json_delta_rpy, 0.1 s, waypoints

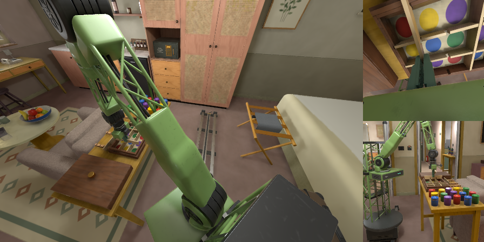R 641 158 66, 0 0 -100, 65 -76 0, 5. Base. Camera 6 147 754, 58 -42 -70, -59 -81 0

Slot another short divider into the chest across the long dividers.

{"arm": {"position": {"x": 0.9, "y": -0.6, "z": -17.0}, "grip": 0.00}, "base": {"forward": -0.1, "left": 0.0, "turn_left": 0.0}}
